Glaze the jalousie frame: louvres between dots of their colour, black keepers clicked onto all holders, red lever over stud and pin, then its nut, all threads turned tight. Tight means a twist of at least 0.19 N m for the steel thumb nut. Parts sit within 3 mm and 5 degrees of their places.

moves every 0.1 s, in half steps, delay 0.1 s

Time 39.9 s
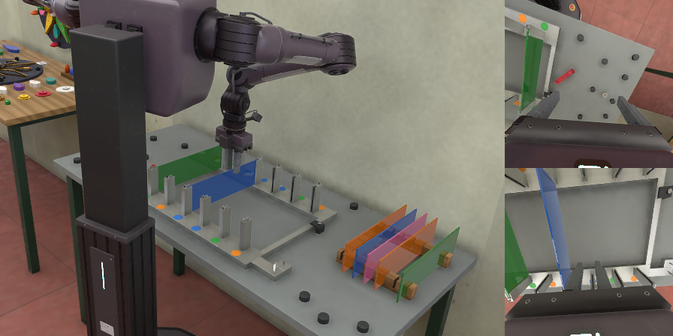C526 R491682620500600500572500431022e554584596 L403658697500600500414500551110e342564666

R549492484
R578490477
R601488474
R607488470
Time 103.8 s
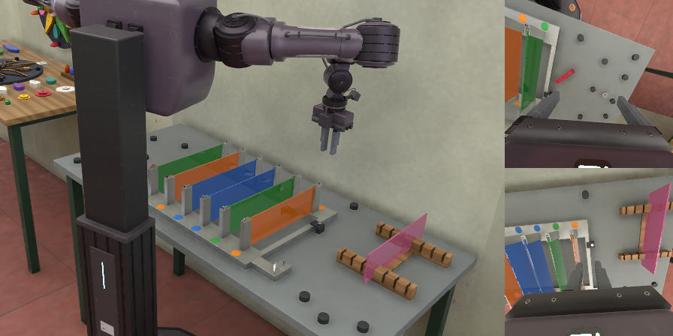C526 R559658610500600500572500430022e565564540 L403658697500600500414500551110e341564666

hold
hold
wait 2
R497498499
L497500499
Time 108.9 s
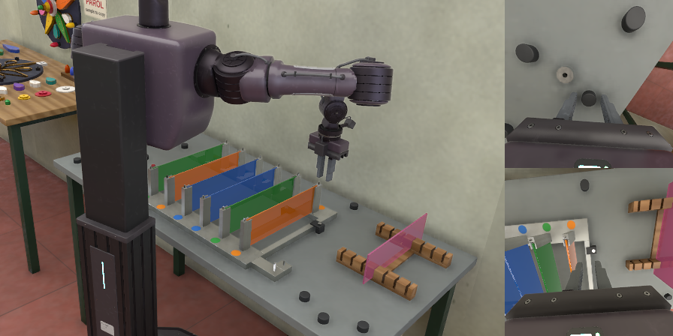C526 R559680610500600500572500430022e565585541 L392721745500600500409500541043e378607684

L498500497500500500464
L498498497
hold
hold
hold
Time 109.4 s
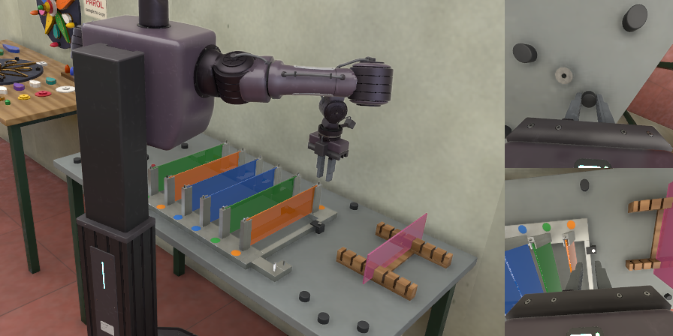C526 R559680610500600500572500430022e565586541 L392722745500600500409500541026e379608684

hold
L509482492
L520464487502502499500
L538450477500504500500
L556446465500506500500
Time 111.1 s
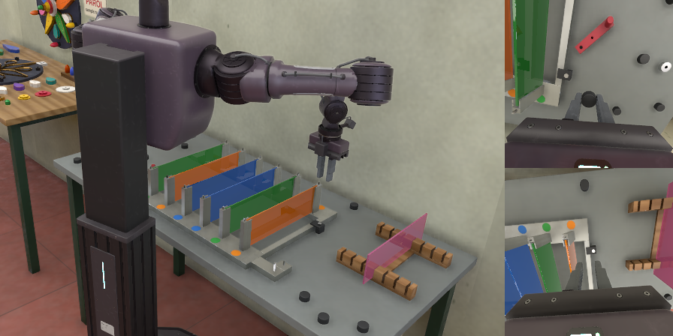C526 R559680610500600500572500430022e565585541 L452694712500600500419499558026e388593687

L588474449499508498500
L588478449499508498500
L588482449500508500500
L591486449500508500500e590500484
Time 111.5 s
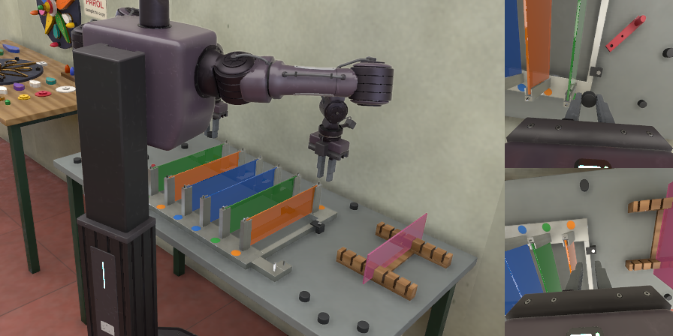C526 R559680610500600500572500430022e565585541 L473689701500600500422500563026e403592687

L590494451500508500500e592500475
L583500455502508499500
L567508460501506497500
L551512469499506498500
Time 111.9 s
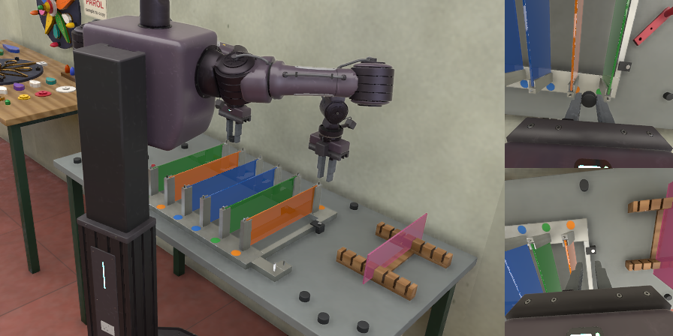C526 R559680610500600500572500430022e565585541 L492688691499600500426499568026e422592682

L534510480
L520506487
hold
L499500498
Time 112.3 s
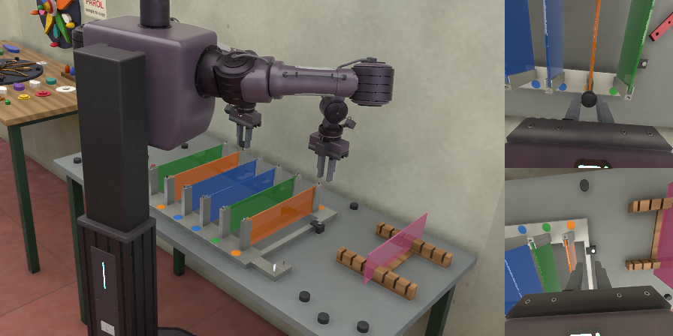C526 R559680610500600500572500430022e565585541 L500690687500600500428500569026e430594678

L497498499
hold
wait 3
L496498501
hold
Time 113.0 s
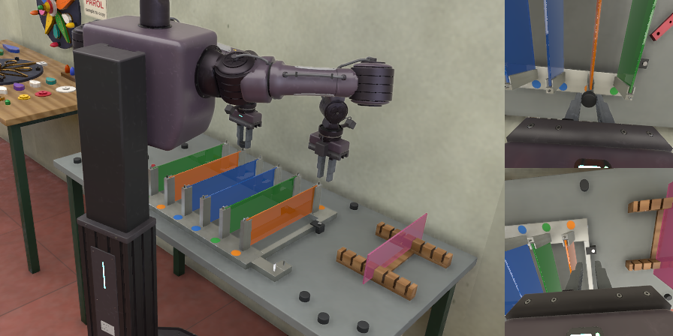C526 R559680610500600500572500430022e565585541 L500690687500600500428500569026e431595678

hold
hold
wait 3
L494504499
L494508499
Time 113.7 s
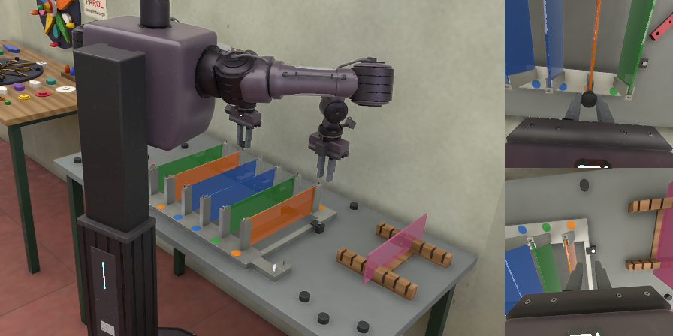C526 R559680610500600500572500430022e565585541 L500690687500600500428500569026e431595678

L494512499
L497512499
L497508499
hold
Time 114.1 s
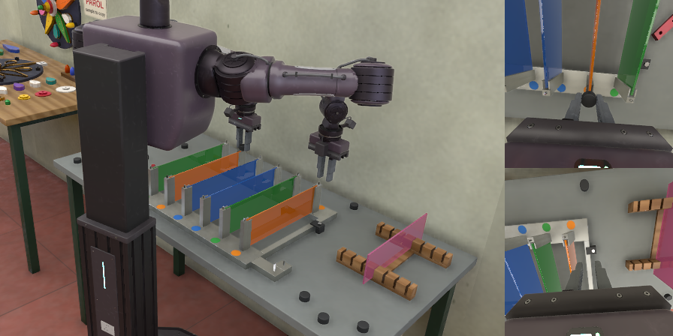C526 R559680610500600500572500430022e565585541 L499693687500600500428500569026e431596678

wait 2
L497500499
L497502499500500500510
L496502498500500500509
hold
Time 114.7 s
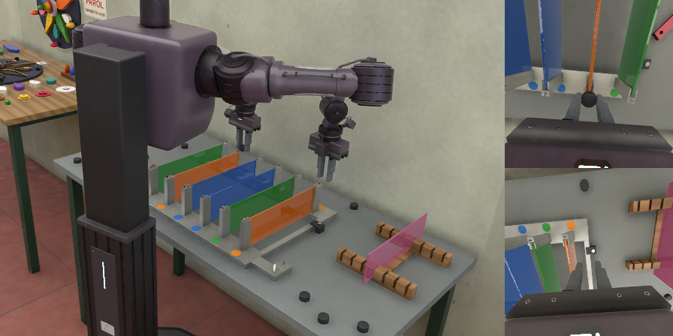C526 R559680610500600500572500430022e565585541 L499694687500600500428500569026e431597678

hold
hold
hold
L497496499
L497482499
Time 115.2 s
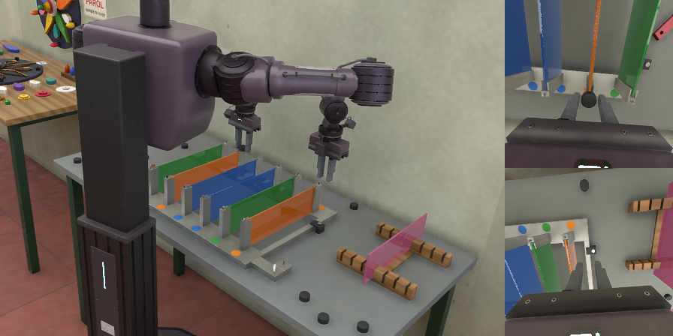C526 R559680610500600500572500430022e565585541 L499694687500600500428500569035e431597678

L496468498
L496474498
hold
hold
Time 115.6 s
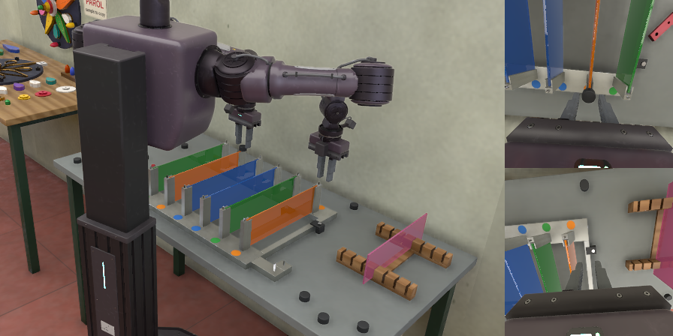C526 R559680610500600500572500430022e565585541 L499689687500600500428500569035e430594678

L496500498500500500481
hold
hold
hold
L497498499
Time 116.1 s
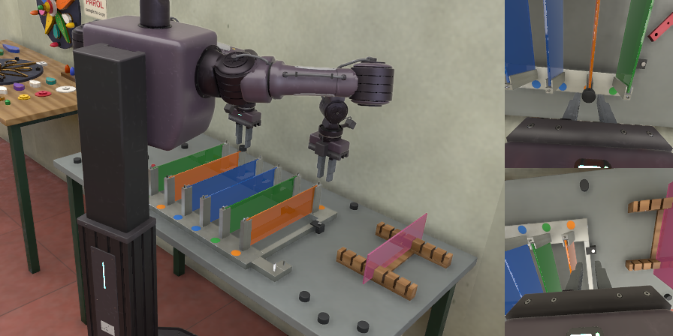C526 R559680610500600500572500430022e565585541 L499689687500600500428500569024e430594678

hold
hold
L497502499
L497506499
L496506498
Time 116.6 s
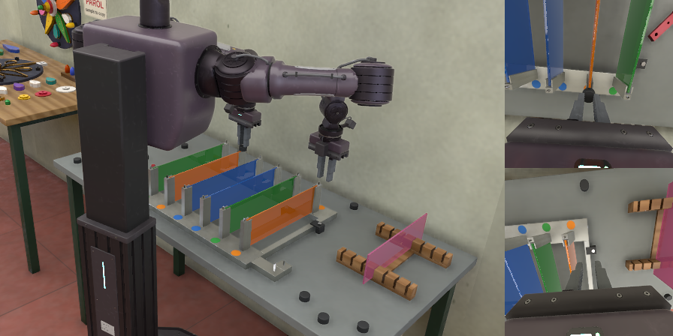C526 R559680610500600500572500430022e565585541 L499690687500600500428500569016e430595678

hold
hold
L496510498
L496516498
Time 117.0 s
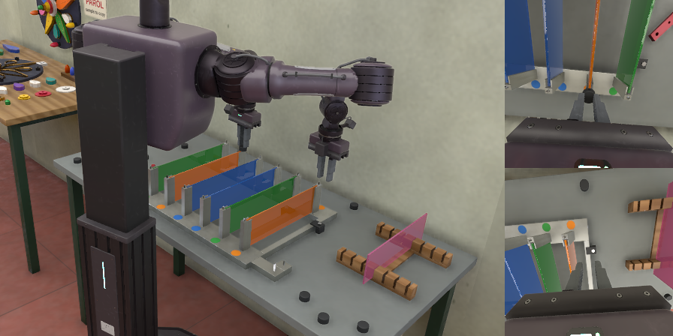C526 R559680610500600500572500430022e565585541 L499690687500600500428500569016e430595678

L496526498
L496532498500500500500
L496534498
hold
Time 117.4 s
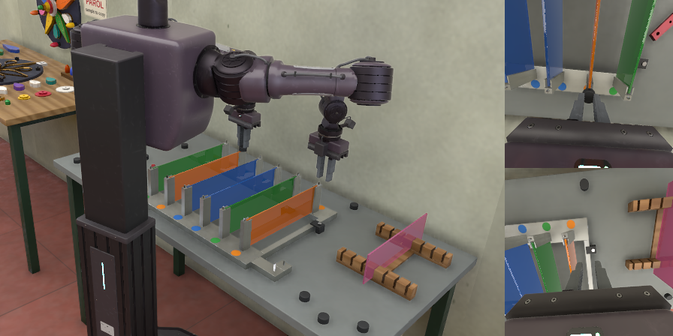C526 R559679609500600500572500430022e565585541 L499690687501600501428500569016e431595678

L496522498e507502496
L496508498e503494498
L496504498e502500499
hold
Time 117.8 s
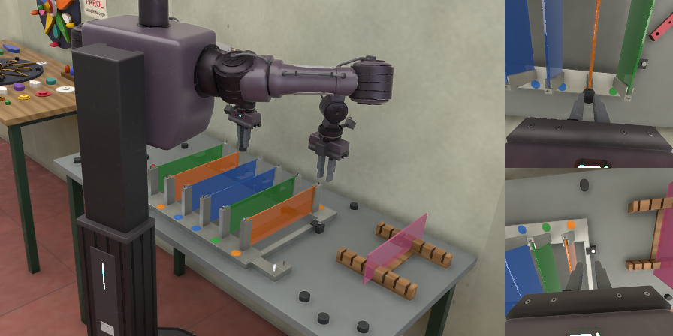C526 R559680610500600500572500430022e565585542 L499690687500600500428500569016e431594678

hold
hold
L496488498
L496472498
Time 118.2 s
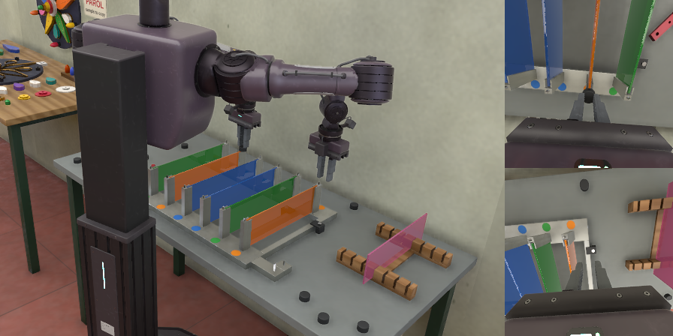C526 R559680610500600500572500430022e565585541 L499690687500600500428500569016e431594678

L497460499e501472502
L496460498e503464498
L496474498
L497490499
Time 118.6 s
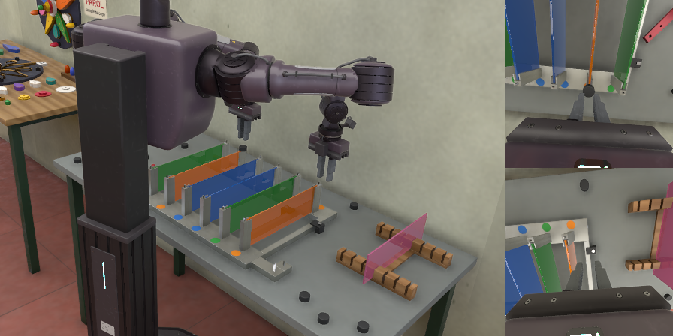C526 R559680610500600500572500430022e565585541 L499683687500600500428500569016e430588679

hold
hold
hold
hold
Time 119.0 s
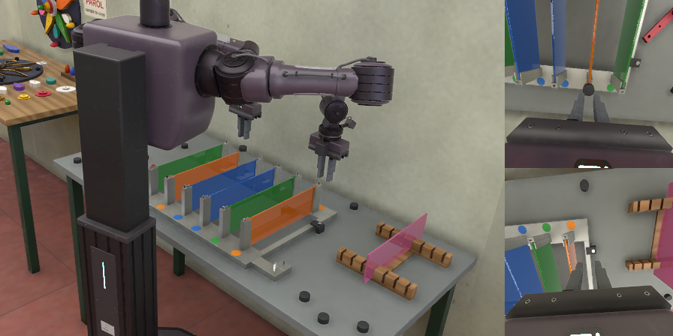C526 R559680610500600500572500430022e565585541 L499682687500600500428500569016e430588679

B501500495
B505498482
B510496464
B514494449
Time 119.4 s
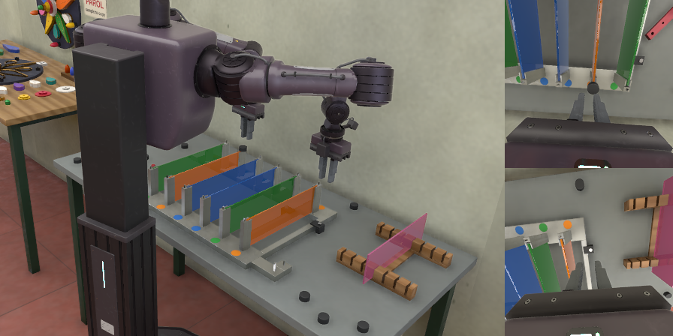C526 R561679606501600500569500428022e565585538 L504682685500600500430500572016e433588679

B517494442
B517494442
B514494449
B510496464
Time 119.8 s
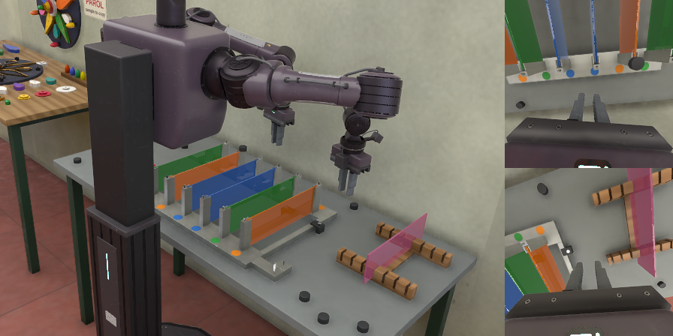C526 R573680588500600500556500417022e564585522 L530683676500600500444500583016e457588682

B504498482
hold
hold
hold
